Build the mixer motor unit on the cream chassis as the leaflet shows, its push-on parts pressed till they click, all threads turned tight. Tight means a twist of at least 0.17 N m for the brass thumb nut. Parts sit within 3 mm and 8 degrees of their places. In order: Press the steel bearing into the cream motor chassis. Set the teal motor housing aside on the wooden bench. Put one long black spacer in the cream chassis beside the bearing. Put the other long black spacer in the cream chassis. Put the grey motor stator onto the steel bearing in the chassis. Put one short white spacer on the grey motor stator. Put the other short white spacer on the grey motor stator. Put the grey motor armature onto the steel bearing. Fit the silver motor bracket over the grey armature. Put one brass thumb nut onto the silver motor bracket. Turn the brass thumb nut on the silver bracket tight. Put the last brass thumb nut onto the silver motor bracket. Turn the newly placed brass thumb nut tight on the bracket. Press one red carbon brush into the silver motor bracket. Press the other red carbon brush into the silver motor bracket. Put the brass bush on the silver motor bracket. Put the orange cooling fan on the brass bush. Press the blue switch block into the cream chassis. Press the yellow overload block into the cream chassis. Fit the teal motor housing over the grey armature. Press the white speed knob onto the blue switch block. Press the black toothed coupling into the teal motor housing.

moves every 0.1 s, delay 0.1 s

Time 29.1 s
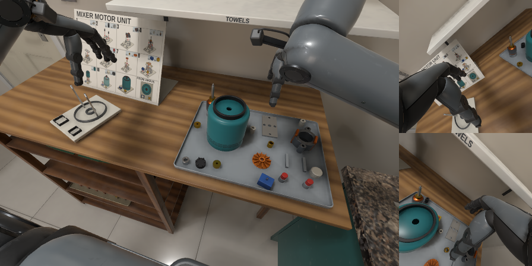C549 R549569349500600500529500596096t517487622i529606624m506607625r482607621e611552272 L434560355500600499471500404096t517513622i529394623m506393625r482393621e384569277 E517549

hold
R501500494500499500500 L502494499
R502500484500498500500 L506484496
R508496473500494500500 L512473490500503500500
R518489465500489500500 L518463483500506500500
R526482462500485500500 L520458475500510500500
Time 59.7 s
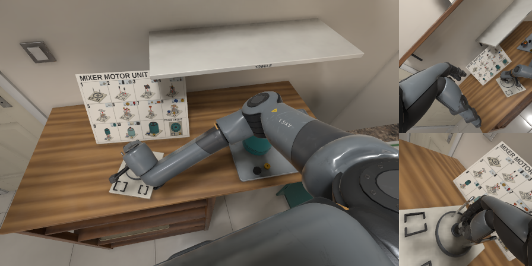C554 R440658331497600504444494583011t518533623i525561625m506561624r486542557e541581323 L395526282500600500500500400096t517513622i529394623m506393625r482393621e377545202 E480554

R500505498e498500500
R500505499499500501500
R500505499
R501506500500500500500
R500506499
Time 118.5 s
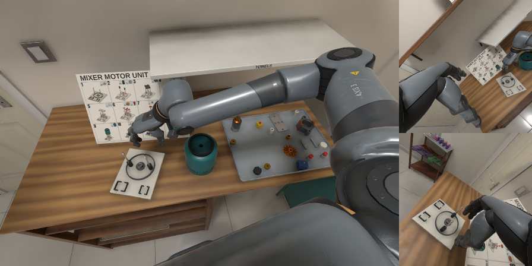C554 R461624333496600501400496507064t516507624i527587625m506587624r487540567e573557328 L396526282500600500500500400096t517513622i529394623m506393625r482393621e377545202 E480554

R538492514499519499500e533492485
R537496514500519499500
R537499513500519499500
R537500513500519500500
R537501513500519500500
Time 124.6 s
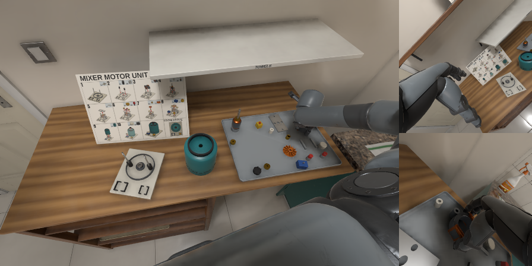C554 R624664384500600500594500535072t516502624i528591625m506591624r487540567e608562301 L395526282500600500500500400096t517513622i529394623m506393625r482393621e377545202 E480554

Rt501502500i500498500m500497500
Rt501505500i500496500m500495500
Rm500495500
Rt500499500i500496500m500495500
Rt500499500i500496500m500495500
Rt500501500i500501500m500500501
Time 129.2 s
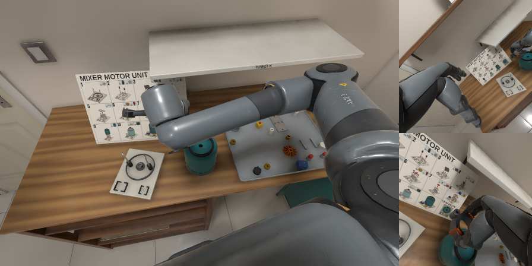C554 R479613340500600500510500599059t517509624i527584625m506585625r486543557e567564327 L396526282500600499500499400096t517513622i529394623m506393625r482393621e377545202 E480554

R448500485500484500500e459502504
R449506486500485501500e461503501
R453515487501486501500e464506498
R458524488500487501500e468509496
R468533490500490501500e475512494
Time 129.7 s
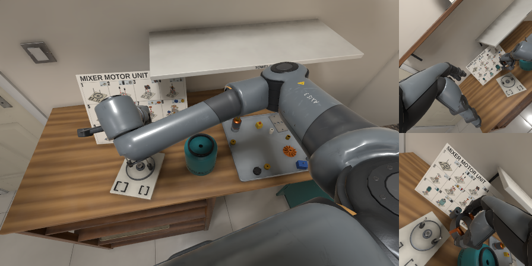C554 R452616333501600501483500598059t517509624i527584625m506585625r486543557e546566329 L396527282500600499500499400096t517513622i529394623m506393625r482393621e377546202 E480554

R478537493500494501500e483515493
R489532496500497501500e491514494
R497522498e496510496
R501510500e500504499
R501502500500500501500
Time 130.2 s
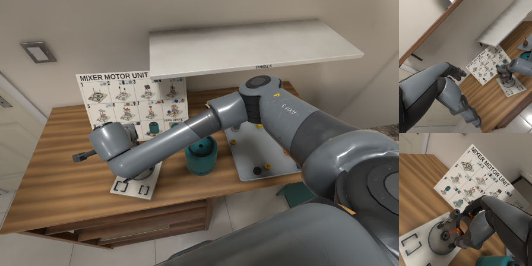C554 R441632329500600501472500596058t518509624i527584625m506585625r486543557e537572326 L396526282500600499500499400096t517513622i529394623m506393625r482393621e377545202 E480554

hold
hold
Rt502538491i499482498
hold
hold
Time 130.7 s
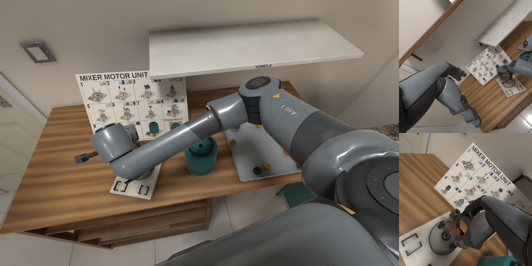C554 R441633329499600500472499596058t517509624i527584625m506585625r486543557e537572326 L396526282500600499500499400096t517513622i529394623m506393625r482393621e377545202 E480554

R500501500500503500500
R499504500500506500500
R498505499500505499500
R498505500500503499500
R499505500
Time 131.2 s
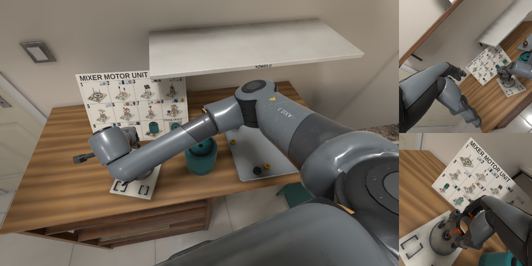C554 R440635329500600500478500598058t516510624i527584625m506586625r486543557e535574325 L396526282500600499500499400096t517513622i529394623m506393625r482393621e377545202 E480554

R501505500
R502504500
hold
hold
hold
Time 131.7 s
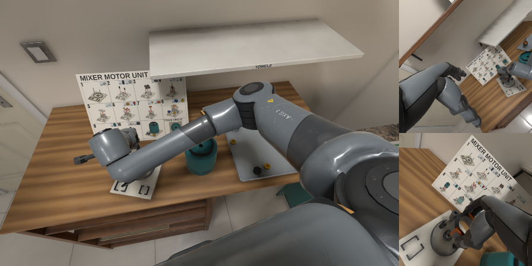C554 R440637330501600500479500598058t516510624i527584625m506586624r486543557e534575325 L396526282500600500500500400096t517513622i529394623m506393625r482393621e377545202 E480554

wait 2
R500500501
R500499501
hold
R499499500
R499499499
R500499498t505538492
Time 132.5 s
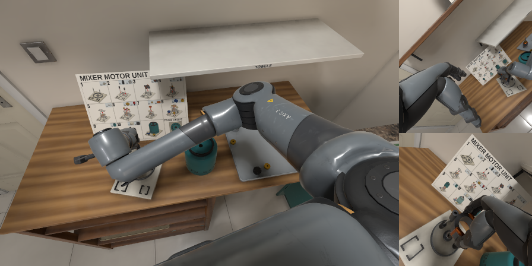C554 R440637330501600500479500598058t516509624i527583625m506585624r486543557e534575324 L395526282500600500500500400096t517513622i529394623m506393625r482393621e377545202 E480554

hold
R501500498
hold
hold
R502499499
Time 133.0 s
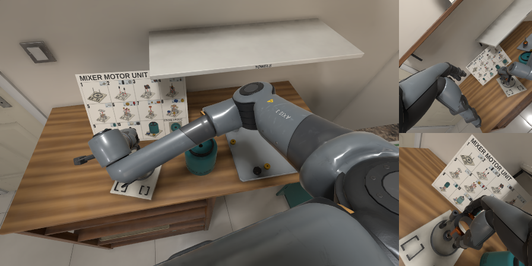C554 R440637329501600500479500598058t517509624i527584625m506585624r486543557e534575324 L395526282500600499500499400096t517513622i529394623m506393625r482393621e377545202 E480554

R502500500
R502500501
R501500502
hold
hold
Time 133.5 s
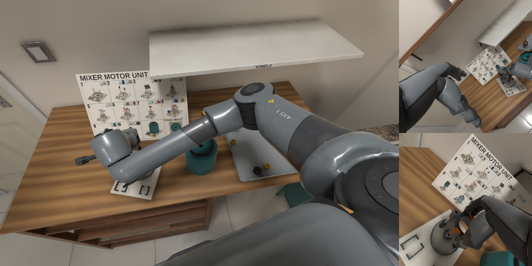C554 R440638329501600500479500598058t518509624i527583625m506585624r486543557e534575324 L396526282500600499500499400096t517513622i529394623m506393625r482393621e377545202 E480554

R499498500
R499499500
R499499499t502539491i499482498
hold
hold
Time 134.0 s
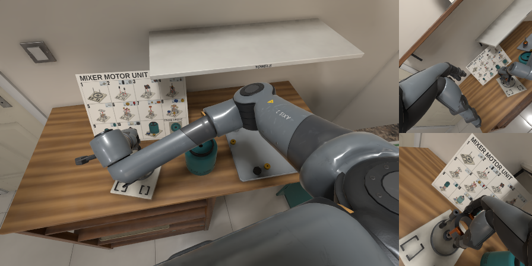C554 R440638329500600500479500598058t518509624i527583625m506585624r486543557e534575324 L395526282500600499500499400096t517513622i529394623m506393625r482393621e377545202 E480554

R500499500
R500506500
R500514500
R500522500
R501531499500500500500
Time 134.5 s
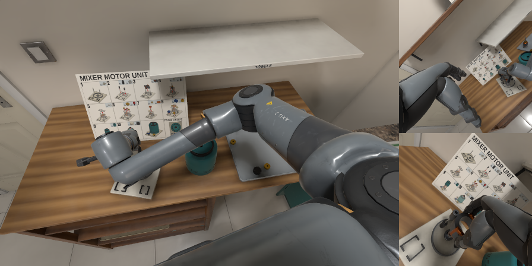C554 R440640330500600501479499598058t517509624i527583625m506585624r486543557e534577324 L395526282500600500500500400096t517513622i529394623m506393625r482393621e377545202 E480554

R499526500e497508495
R499520500e497505496
R500512499e498504497
R500507499e499503498
hold
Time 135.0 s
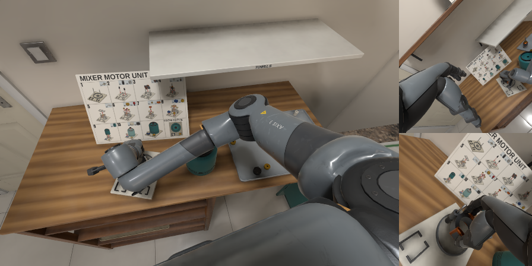C554 R440653329500600501479500598058t517509624i527583625m506585624r486543557e532582321 L395526282500600499500499400096t517513622i529394623m506393625r482393621e377545202 E480554

hold
hold
R500499500
Rt501530495i500487499m500484497
R500498500t500510499i500496500m500494499
Rt500499500i500501500m500501500
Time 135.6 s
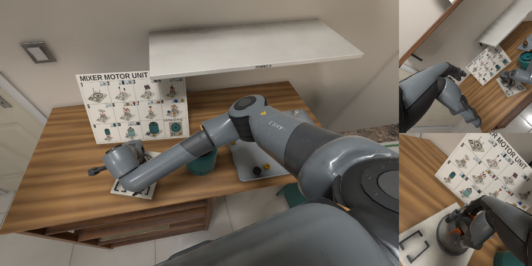C554 R440654329500600500479500598059t517509624i527583625m506585624r486543557e532582321 L395526282500600499500499400096t517513622i529394623m506393625r482393621e377545202 E480554

Rt500499500i500501500m500501500
Rt500499500i500502500m500502500
Rt500499500i500502500m500502500
Rt500495500i501505500m500505500r500499502
Rt500492500i501507500m500507500r500499505
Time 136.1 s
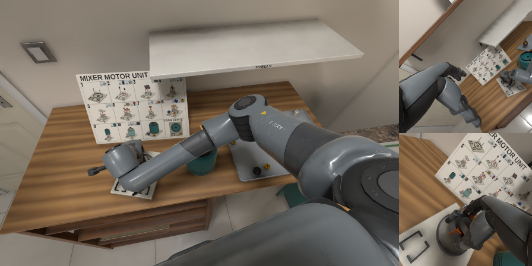C554 R440653329500600501479499598064t516506623i527586625m506588625r486543557e532582321 L395526282500600500500500400096t517513622i529394623m506393625r482393621e377545202 E480554

Rt500495500i500504500m500505500r500499505
Rt500499500m500501500r500499505
Rm500498500r500499505
Rt500502500r500499504
Rr500499503
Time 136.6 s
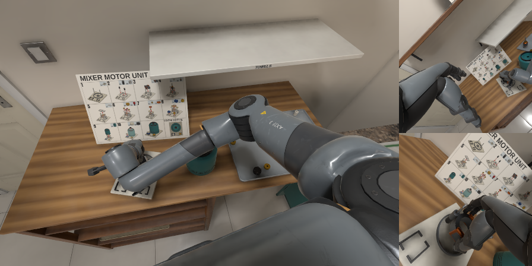C554 R440653329500600501479499598075t516501623i528591625m506593625r487541563e532582321 L395526282500600499500499400096t517513622i529394623m506393625r482393621e377545202 E480554

hold
hold
R500491500
R501480500t500503500i500497500m500497500
R504467501t500509500i499492500m500492500
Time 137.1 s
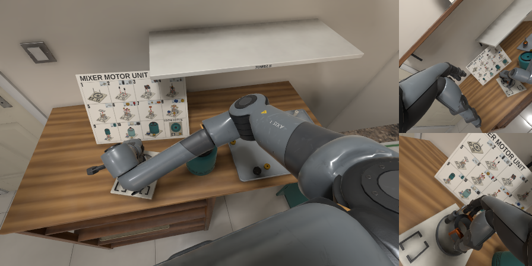C554 R440651329500600501479499598073t516502623i528591625m506592625r487540566e533581321 L395526282500600499500499400096t517513622i529394623m506393625r482393621e377545202 E480554

R508458502500501500500t500512500i499488500m500488500e511482511
R518455505500503500500t500512500i499488500m500488500e518481512
R528458507500505500500t500511500i499488500m500488500e525482511
R538465510499508500500t500510500i499488500m500488500e532486509
R545475512499511500500t500509500i499490500m500489500e537490506
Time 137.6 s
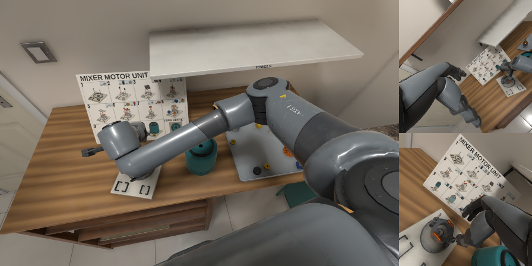C554 R449629332499600501484499599041t517517624i526575625m506576625r487540566e541573327 L395526282500600500500500400096t517513622i529394623m506393625r482393621e377546202 E480554

R551486513500513499500t500509500m500494500e540494502
R553493513500514499500t500501499m500498499e540497498
R553499513499515499500t501513497i499491498m500492497r500500499e541496496
R553502514499515499500t500502500i500499500m500499500r500500501
R553502515500514499500t501510498i500495499m500495499r500500499
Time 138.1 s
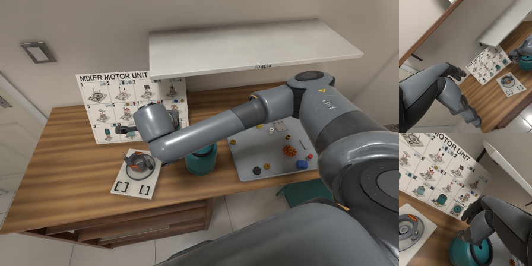C554 R476624339500600500509500600018t517529622i525563624m506564623r487540566e562569327 L395526282500600500500500400096t517513622i529394623m506393625r482393621e377545202 E480554

R553502515500514499500t500496502i500504501m500503502r500500501
R553502515500514500500t500497501m500502501e540491486
R553502515500514500500e538486485
R552502515500513499500e537486483
R551502516500513499500e534484482
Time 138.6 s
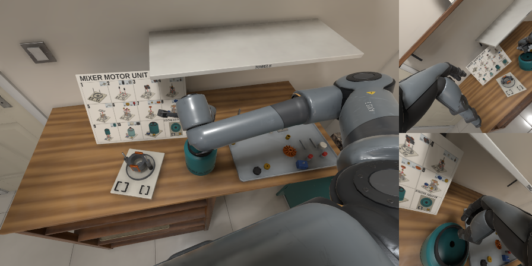C554 R504625348499600500534500594021t517528623i525566625m506566625r487540567e585565321 L395526282500600500500500400096t517513622i529394623m506393625r482393621e377545202 E480554

R551503516500513500500e531481481
R552503516500513500500
R552505516500513500500
R552506516500513500500
R552508516500513499500
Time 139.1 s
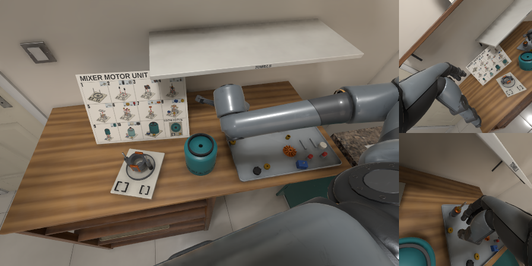C554 R532627357499600500556501583022t517528623i525566625m506566625r487540567e602556310 L395526282500600500500500400096t517513622i529394623m506393625r482393621e377546202 E480554

R551509516500513499500
R550511515500512500500
R550513515500512500500
R549516515500511500500
R547521514500510500500e503495494
